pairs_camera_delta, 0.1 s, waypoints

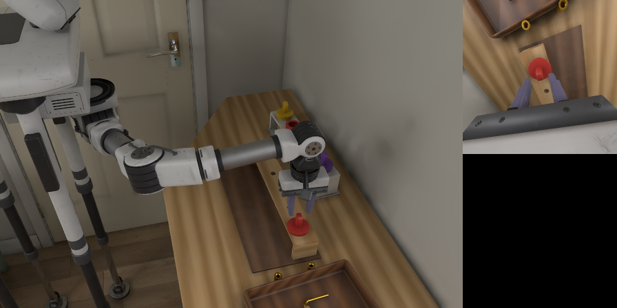R 174 140 1092, 2 77 63, -99 10 -9, 36. Camera 943, -1 -77 -64

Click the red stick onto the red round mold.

position x=+0 y=+34 z=+25 rotation rx=+0.0 ry=+0.5 rz=+0.5
